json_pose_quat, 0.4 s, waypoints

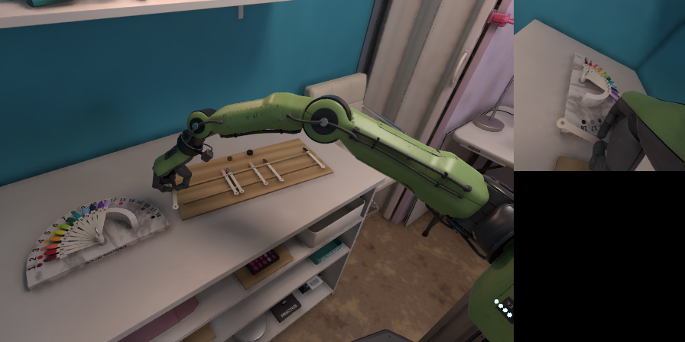R 629 -556 92, -3 -1 -100, 99 -13 -3, 0, tips 18 34 106, 19 55 108, 7 43 70, -10 40 63. Base. Camera 620 65 659, -27 -72 -64, -95 31 4
{"arm": {"position": [0.629, -0.556, 0.092], "rotation": [0.008, -0.752, -0.659, 0.014], "gripper": 0.000, "thumb": [0.018, 0.034, 0.106], "index": [0.019, 0.055, 0.108], "middle": [0.007, 0.043, 0.070], "ring": [-0.010, 0.040, 0.063]}, "base": [0.000, 0.000, 0.000]}

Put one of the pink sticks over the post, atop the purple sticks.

{"arm": {"thumb": [0.018, 0.035, 0.105], "index": [0.019, 0.054, 0.107]}, "base": [0.106, 0.000, -0.003]}
